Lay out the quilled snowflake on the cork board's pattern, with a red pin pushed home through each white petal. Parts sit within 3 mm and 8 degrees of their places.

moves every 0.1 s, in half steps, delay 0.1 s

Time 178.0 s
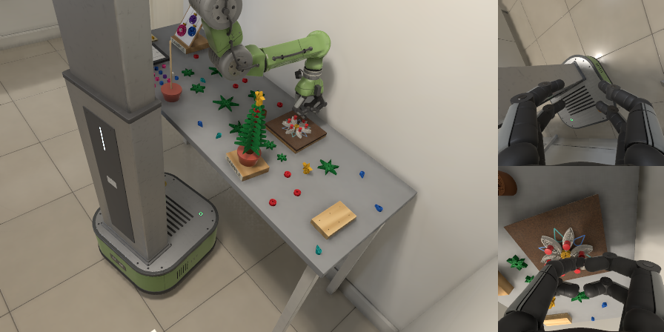C547 R572702500508598484591500542000t500501646i518512609m482511608r482489608e501636472 L382761518500591458475541588050t518533647i518467647m482467647r482533647e417639526

Rt500498502
Rt500497502
R499506498t501496502
R499492498t501496502
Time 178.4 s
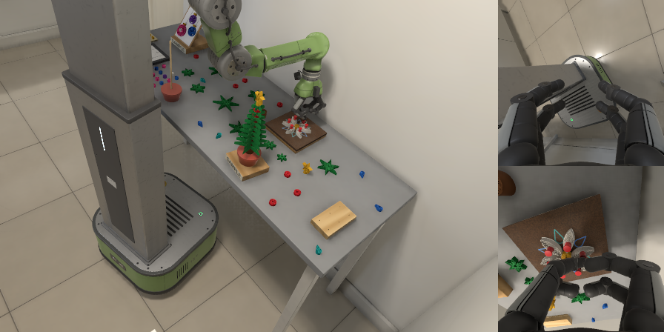C547 R572702500508598484591499542000t500503646i518511608m482511608r482489608e500636472 L382762518500591458475541588050t518533647i518467647m482467647r482533647e417639526

R497478499t501495503
R487478505t500498501
R474488510t500501500
R466496512t500502499
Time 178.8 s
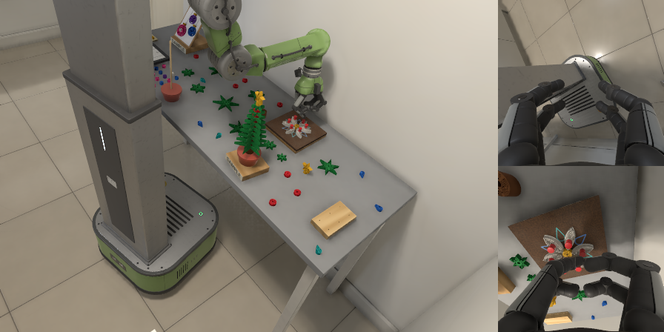C547 R571699500508598484591500542000t501498648i518511608m482511608r482489608e499636471 L382761518500591458475541588050t518533647i518467647m482467647r482533647e417639526

R469498510
R481502506
R492506502
R497518499
